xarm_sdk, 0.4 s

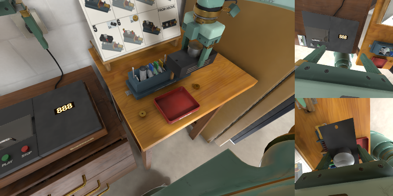R 459 -345 157, 1 1 -100, -100 -5 -1, 76. L 557 114 265, 0 0 -100, 0 -100 0, 110. Base. Camera 179 -33 453, 52 -26 -81, -45 -89 0
right.set_servo_cartesian([459.4, -345.1, 157.2, -179.6, 0.6, -86.8])
right.set_gripper_position(585)
left.set_servo_cartesian([556.6, 113.8, 265.1, 180.0, 0.1, 0.0])
left.set_gripper_position(850)
base.move(0.0, 0.0, 0.0)

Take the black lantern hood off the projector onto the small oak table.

right.set_servo_cartesian([455.8, -431.5, 113.0, -179.8, 0.4, -86.9])
right.set_gripper_position(507)
left.set_servo_cartesian([556.8, 114.1, 264.9, 180.0, 0.0, 0.0])
